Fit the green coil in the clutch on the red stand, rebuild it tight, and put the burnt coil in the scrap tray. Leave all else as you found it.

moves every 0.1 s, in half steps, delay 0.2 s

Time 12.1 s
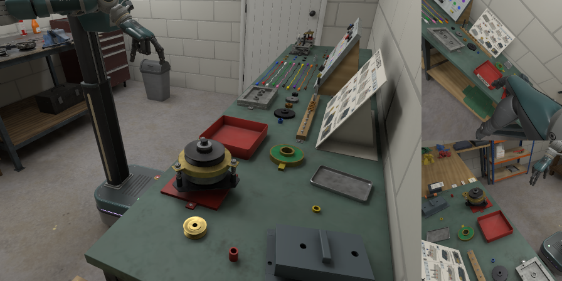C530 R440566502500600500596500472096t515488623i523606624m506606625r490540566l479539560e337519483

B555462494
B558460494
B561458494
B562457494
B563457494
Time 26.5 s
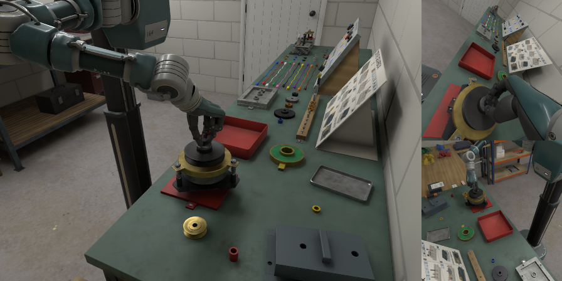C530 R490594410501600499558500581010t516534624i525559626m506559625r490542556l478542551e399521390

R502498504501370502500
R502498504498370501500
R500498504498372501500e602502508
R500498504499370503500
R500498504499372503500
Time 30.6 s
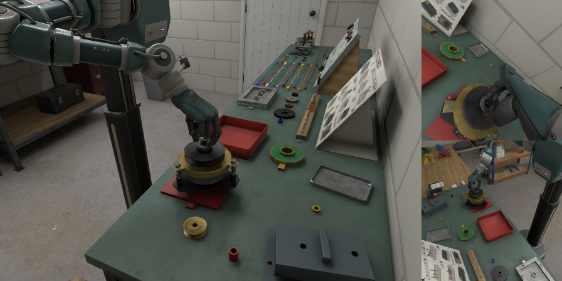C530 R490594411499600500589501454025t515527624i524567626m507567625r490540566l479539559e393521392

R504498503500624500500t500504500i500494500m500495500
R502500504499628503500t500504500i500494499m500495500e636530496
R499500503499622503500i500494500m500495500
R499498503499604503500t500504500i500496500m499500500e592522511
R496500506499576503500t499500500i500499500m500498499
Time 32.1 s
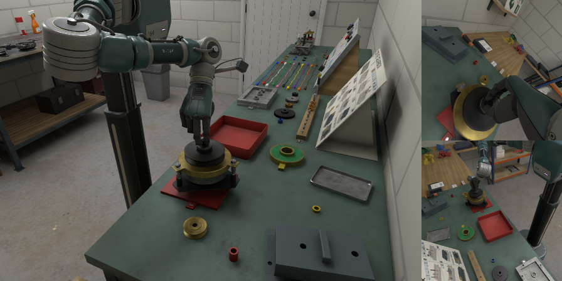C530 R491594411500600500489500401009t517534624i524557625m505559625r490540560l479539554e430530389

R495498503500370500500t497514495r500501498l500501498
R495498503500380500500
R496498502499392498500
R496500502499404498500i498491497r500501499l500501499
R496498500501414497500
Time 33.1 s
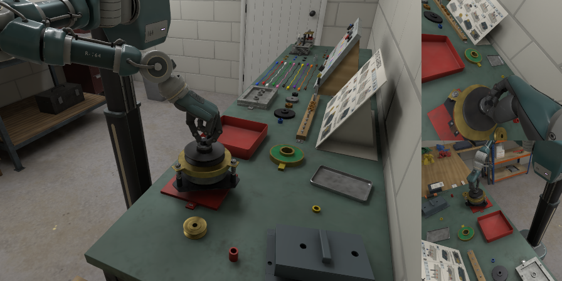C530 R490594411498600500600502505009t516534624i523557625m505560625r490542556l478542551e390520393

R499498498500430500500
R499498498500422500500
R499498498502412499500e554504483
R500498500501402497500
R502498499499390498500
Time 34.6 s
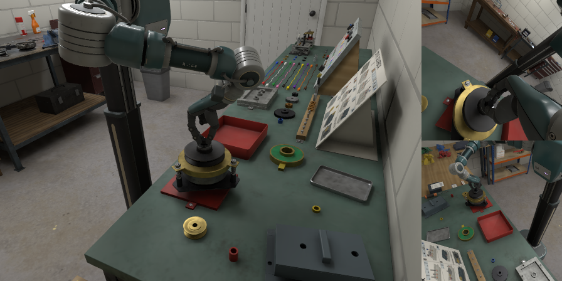C530 R490594410500600500408499538009t514534624i524555625m505559625r489543556l478542551e439524390

R501498506500478500500
hold
hold
Rt498510497i499497499m500494498
R499498507502502499500t499503499i500499499m500498499
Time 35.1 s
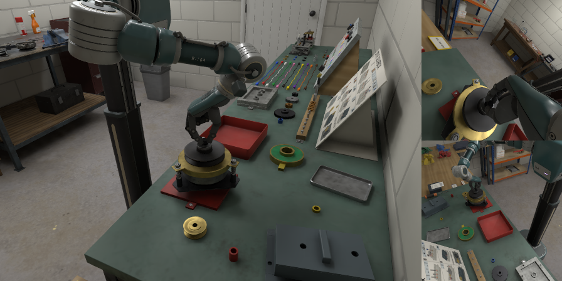C530 R491594410499600499400499508009t514534623i524555625m505560625r489543556l478542551e443523391

Rt500499500i500501500m500501500
R501500506502502499500t500499500i500501500m500501500
Rt499498500i500502500m500502500
R501500506500506500500t499498500i500502500m500503500
R500498504499530498500t500494500i500507500m500505500r500499502l500499501
R499498503499560498500i500510500r500499504l500498504e479502494
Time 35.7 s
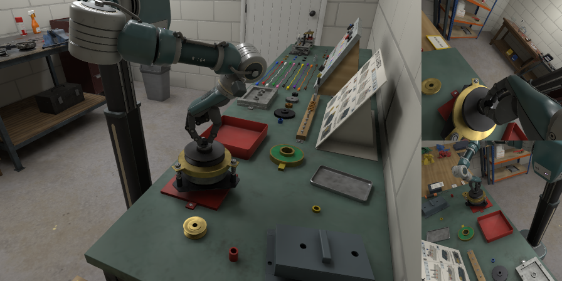C530 R491594411499600500400499510014t515531624i525558625m505562626r489543556l478542551e443523391

R498498501502592499500t501498501i499509500r500498507l501497504
R498500501500614500500i499505500m501501500l501499505e450502489
R498500501500626500500t500501500i499500500r500500503
R496498502500628500500r500500502l501500503
R496498502499630498500i500498500r500500502
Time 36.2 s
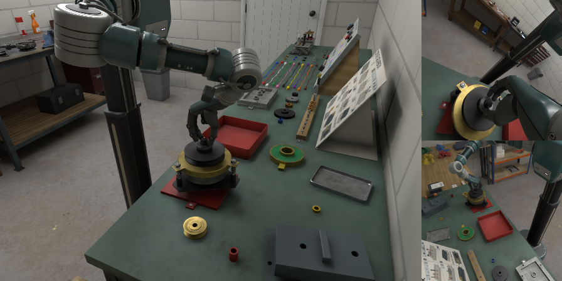C530 R491594411499600499429500570026t515527625i524569625m506566626r490540562l478539556e437524390

R496498502499630498500l500500502e389488496
R499498503499628498500r500500502
R499498503501626497500l500500501
R497498504499618498500
R497498504499608498500
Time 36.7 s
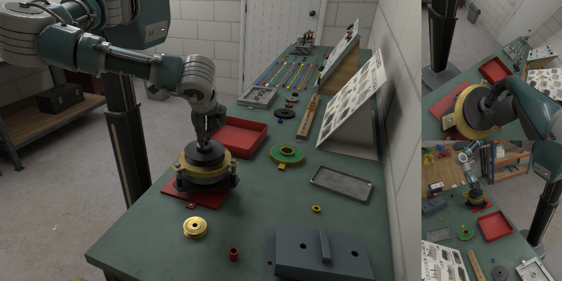C530 R490594410498600500531501595024t515527624i524567625m506567626r490540565l478539559e412522388

R498498505499594498500
R500498504499582498500
R498500505500574500500
R498500505500570500500
R498498505500570500500
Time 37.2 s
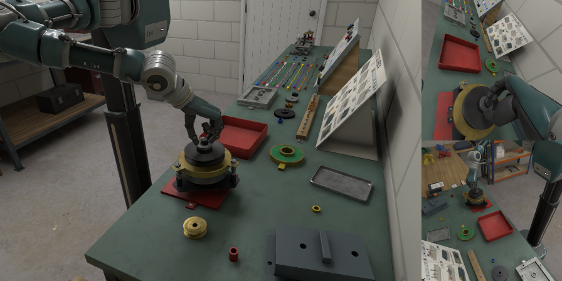C530 R490594410499600499592501540024t515527624i524567625m506567626r490540566l478539559e393521392

R500498504499570498500
R500498504499570498500
R502500504500572500500
R501498502500582500500
R502500504500592500500
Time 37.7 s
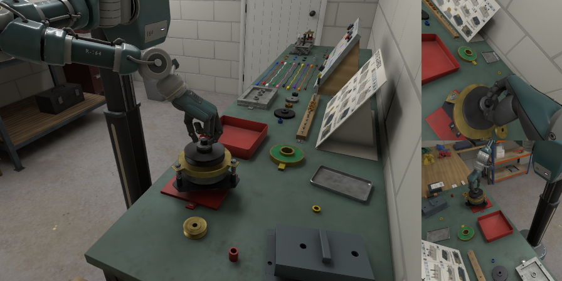C530 R490594411499600500598501481024t515527624i524567625m506567626r490540566l478539559e390520393

R502498504499604498500t500504500i500496500m500494499e585512478
R502500504498616501500
R501498502498624501500i500496500m500495500
R500500504499628503500t500503500i500496500m500496500
R500500504499622503500t500503500i500496500m500501500e617524503
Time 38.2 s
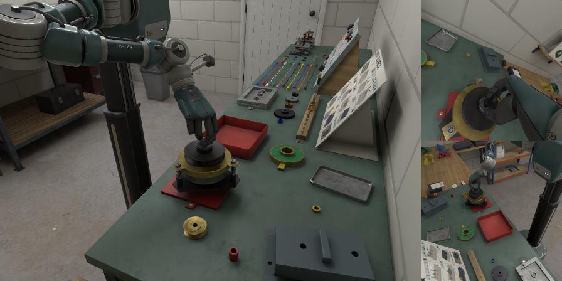C530 R490594411500600500549500413017t515531624i524563625m506561625r490540566l478539559e407523389

R500498504499604503500t500503500i500495500m500501500
R498498505499576503500t501498500i500495500
R497500504501540502500t501503499i500499499m500497499
Rt501510497i499497498m499494498r500500498l501500498
Rt501512497i498496498m499493498r500500497
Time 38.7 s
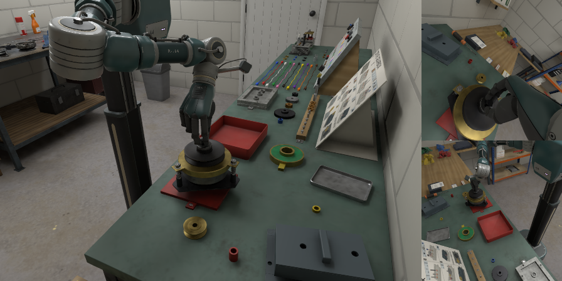C530 R491594411500600500466500406014t515531624i524559626m507562625r490540566l478539559e433530390

Rm500495498l501501497
R497498504499496503500t501513496i499494498m500494497r500500497
R497498504500472500500t501514495i499493497m500493497r500500497l501501498
R497498504500440500500t501515495l500500498
R496498502500408500500t500514495r500500497l500500498
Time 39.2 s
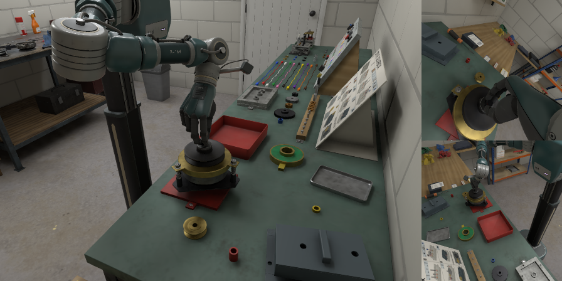C530 R491594411499600500466500406010t516534624i524559625m506560625r490540562l479540556e434530390

R496498502500386500500l500500498e395470494
R496498502500374500500
R496498502499370498500i499493498r500501498l500501498
R496498502499380498500
R496498502499394498500
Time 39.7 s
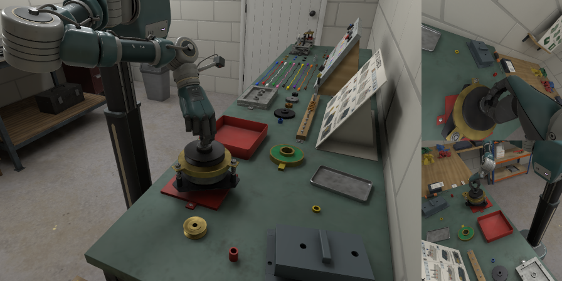C530 R491594411499600500550501414010t516534624i524559624m506560625r490540559l478540553e414525388

R498498501500404500500t498514496r500501498l500501499
R498498501502416499500
R498498501502424499500
R498498501501430497500
R500500500501430497500
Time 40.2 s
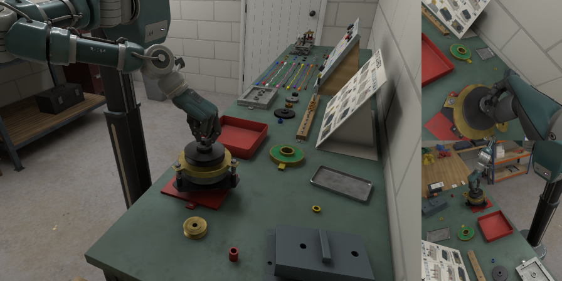C530 R490594411498600500598502481010t515535624i524559625m506560625r490542556l478542551e392521393

R500500500501430497500
R500498500500430500500
R500498500500430500500
R501498502500422500500
R501498502502412499500e554504483
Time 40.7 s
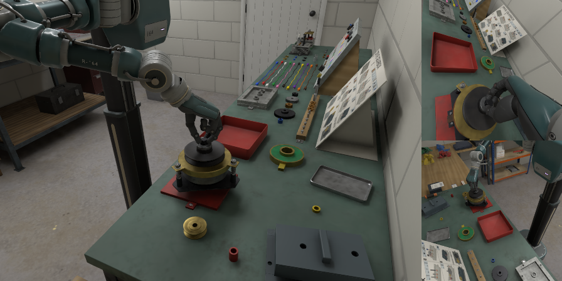C530 R490594411499600500592501540010t515535624i524559625m506561625r490542556l478542551e391520393

R501498502502404499500
R501498502500392500500
R502500504500378500500e608510485
R502500504500372500500t500513495m500491496r500501500
R502498504500370500500
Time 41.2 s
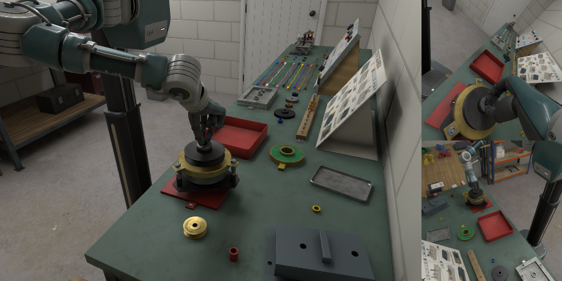C530 R490594410500600500534501594010t515535624i524558625m506561625r490542556l478542551e405522389

R501498506500370500500e609502504
R501498506498370501500
R501498506498370501500t500515495i499495499m499493497
R501498506498376501500t500511497i499497499m499495498e571496514
R499498507498390501500t500503499i500499499m500499499
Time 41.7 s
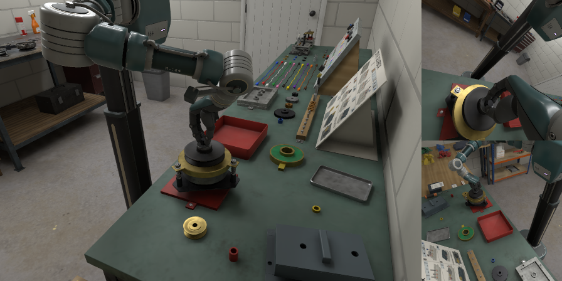C530 R491594410500600500431500572010t515534624i524557625m507560625r490543556l478542551e432523389

R499498507498414501500t500499500i500500499m501501500
R498500505498450501500t499499500i500501500m501501500
Rt498499500i500502500m500502500
R499500503500500500500t498498500i500502500m500503500
R499500503500510500500t499496499i500506500m500505500r500499502l500499501
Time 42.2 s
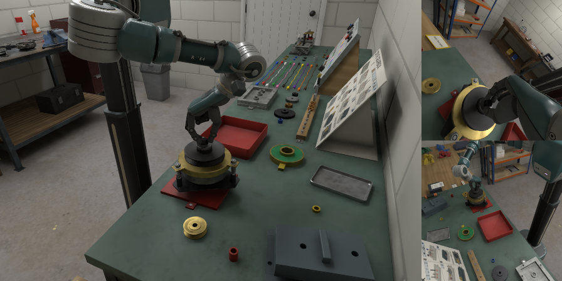C530 R491594411500600500400500509014t516531624i524560625m507561625r490543556l478542551e443522391

R499500503500534500500t500495499l501498503
R499500503498564501500t500497500m499503500r500498506l501497504e482504495
R498498501498596501500i499502501r500499504l501499505
R498498501499616498500e440502487
R498498501499626498500r500500502l500500503
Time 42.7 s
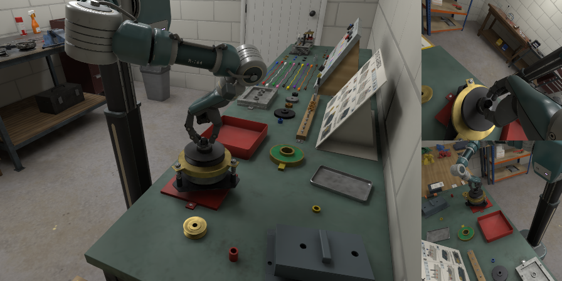C530 R491594411499600500407499537025t515526624i524566625m507566625r490541560l479539555e441523391

R496498502500628500500r500500502
R498496501500630500500r500500502l500500502e401498493
R496498502500630500500r500500502
R499498503499628498500r500500502
R497500504499626498500
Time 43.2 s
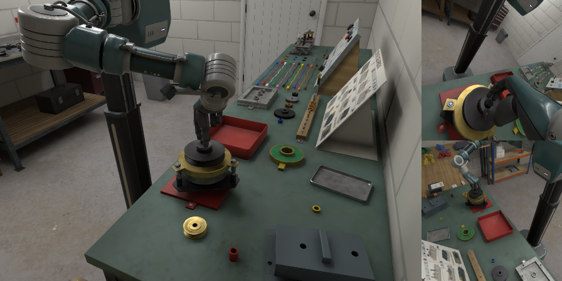C530 R491594410498600499490500600025t515526624i523566626m506566625r490541564l478539559e423524388

R497498504499616498500r500500501
R497498504499606498500
R500498504499594498500
R498500505499582498500
R498500505499572498500
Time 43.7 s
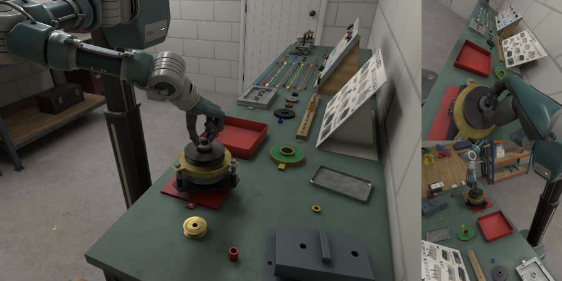C530 R490594410498600500579502562025t515526624i523566626m506567625r490541566l478539559e398521391

R498498505499570498500
R499498507500570500500
R500498504500570500500
R500500504500570500500
R500500504499572498500
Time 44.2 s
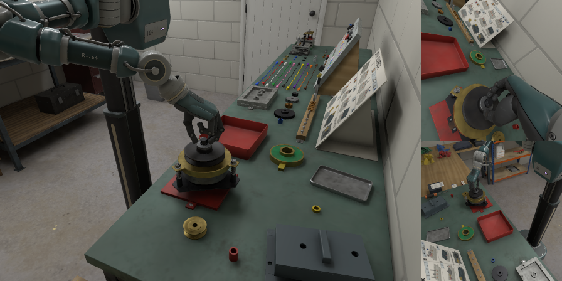C530 R490594411499600500600501504025t515526624i523566626m506567625r490541566l478539559e390520393

R502498504499582498500
R501496502499594498500e557512481
R501498502500606500500t500505500i500494499m500496500
R502498504498616501500
R503500505499624503500i500494500m500496501e637524484
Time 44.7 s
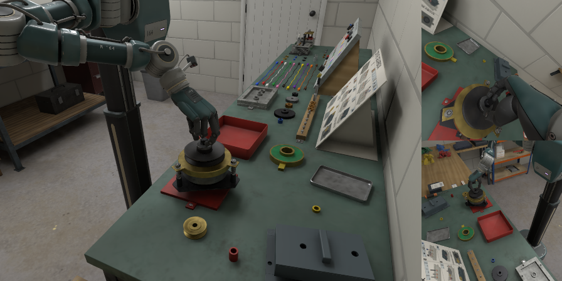C530 R490594411500600500579500438025t515526624i523566626m506566625r490541566l478539559e396522391

R502500504499630503500t500504500i500496500m500496500
R499498503499620503500t500504500i500501500m500496500e615520504
R497500504499602503500t500504500m500495500
R497498504499572503500t501502499i500497499m500498499
R498498505500536500500t502509497i499492499m500496498r500500498l501500498
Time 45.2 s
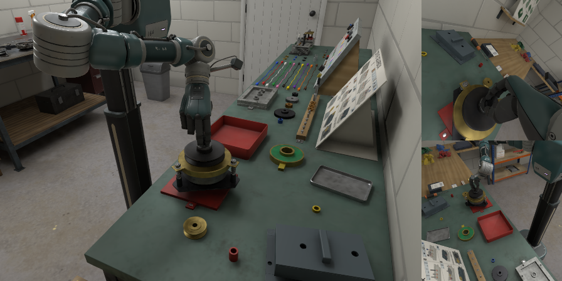C530 R491594411500600500488500401013t515533624i524561625m506561626r490541566l478539559e427528389

Rt503515495i499490498m500494497r500500497
R499500503t502511497i499493498m500497498l501500497
R499500503501500502500t502511497i499492498m500497499r500500497
Rr500500497l500500498
Rl500500498
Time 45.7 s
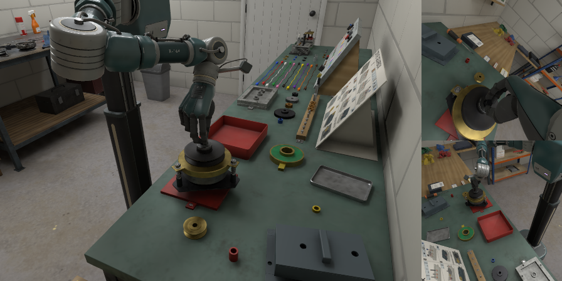C530 R490594411500600500465500406010t514534624i524559626m506558624r490540563l479539557e433530390

R499500503500494500500r500500497l500500498
R499500503500470500500i498492497l500501498
R499500503500438500500t502512496r500501497l500501498
R499500503500406500500t503514496i498491497m500496499l500501498e419474489
R499500503500384500500t503511496i498492497m500498499l500501498
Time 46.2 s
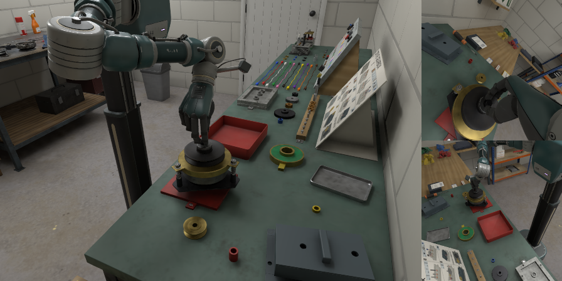C530 R490594411499600500477500403010t514534624i525559626m506558625r491540559l479540553e432529389

R499500503502374499500t503512496r499501499
R499500503502372499500t503511496r499501499l500501499
R499498503499382498500t503513496i498491497m500497499
R500498504499396498500t503515496i498490497r500501499
R498500505502406499500t502516495i498489496m500496498
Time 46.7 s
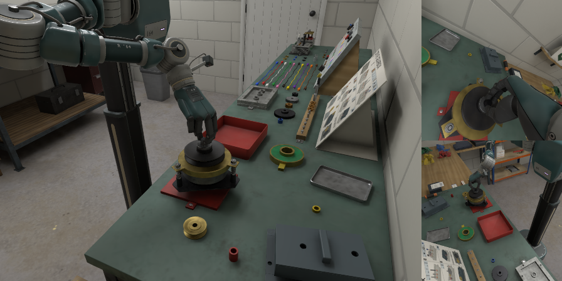C530 R490594410499600500570501428010t515534624i524560626m506558624r490542557l478542551e406523389

R498500505502418499500t502514495
R500500504502426499500t503514495
R500500504502430499500t503515495
R498500505502430499500
R497500504500430500500
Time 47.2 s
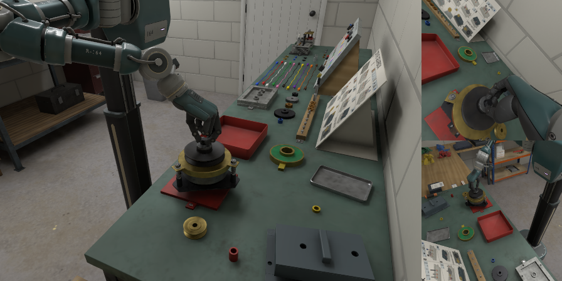C530 R490594410499600500600501494009t515535624i524560626m507558624r490543556l478542551e390520393

R498500505500430500500
R498498505500430500500
R498498505500422500500
R498500505500412500500e558504483
R498500505500400500500
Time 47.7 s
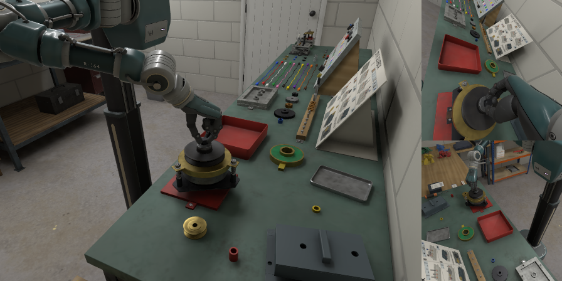C530 R490594410499600500586501551009t514535624i524560626m507558624r490543556l478542551e393521392

R498500505500388500500
R498500505500376500500e608508485
R498498505500370500500
R498498505498370501500
R498500505498372501500t505516495i497488496m499496499e607504505
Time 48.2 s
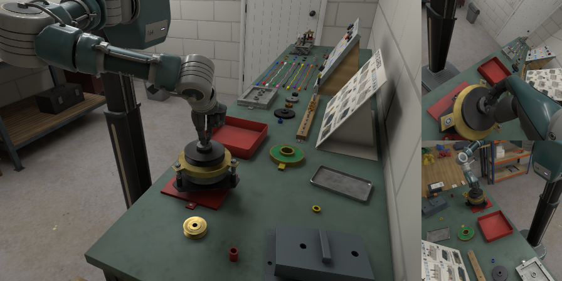C530 R491594410500600500510500600009t514535624i524559625m507558624r490543556l478542551e412522388

R497500504498372501500
R497500504498370501500
R497500504498376501500t502511496i499492497m500499499e571494514
R497500504498394501500t500503499i500498499m501500500
R499500503500420500500t499500500i500501500m500501500
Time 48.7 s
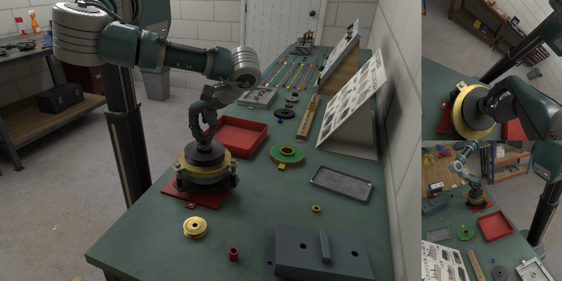C530 R491593411500600500415500553009t516534624i523560626m506557624r490543556l478542551e436523390

R498500501500456500500t499499500i500501500m500502500
Rt499498500i500502500m500503500
Rt500498500i500502500m500504500
R499498503500512500500t500495500i500505500m500507501r500499502l500499501
R500498504500538500500m500508501r500497503l500500503
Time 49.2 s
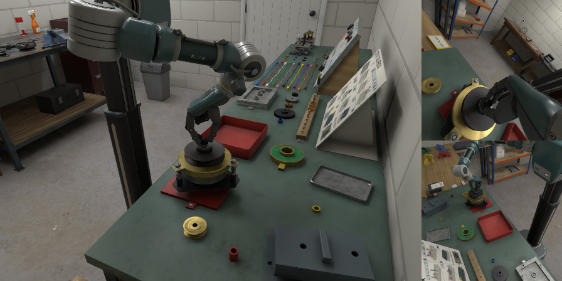C530 R491593411500600500400500509015t515531624i524562626m506559624r490543556l478542551e443522391

R499498503500568500500t500497500m500505501r500498506l500499504
R498500501500598500500r500499504l501497504e460504491
R498498501500618500500r500500503l501498505
R498498501500628500500r500500502
R497498504500628500500r500500502e410498489
